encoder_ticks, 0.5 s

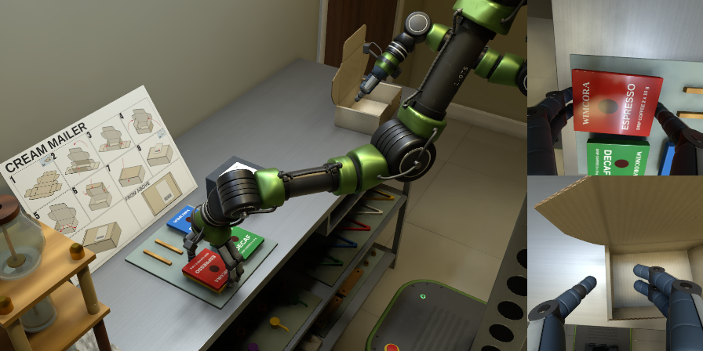R joints -4 -16 122 42 -82 79, 459 -117 129, 50 5 -87, 12 -99 0, 48, tips 0 -33 146, 12 32 146, -12 32 146. L joints 53 16 76 31 -67 120, 442 627 36, -1 7 -100, 100 0 -1, 96, tips 0 56 146, 12 -57 147, -12 -57 147. Torso joints 740. Base. Camera -119 1242 891, 46 -66 -59, -82 -57 0
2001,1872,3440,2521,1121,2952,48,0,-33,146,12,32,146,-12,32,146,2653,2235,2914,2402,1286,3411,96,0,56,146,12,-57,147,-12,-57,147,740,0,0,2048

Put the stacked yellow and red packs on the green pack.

2001,1872,3440,2521,1121,2952,49,0,-34,146,12,32,146,-12,32,146,2575,2138,3085,2348,1268,3532,81,0,51,147,12,-53,147,-12,-52,147,740,0,0,2048
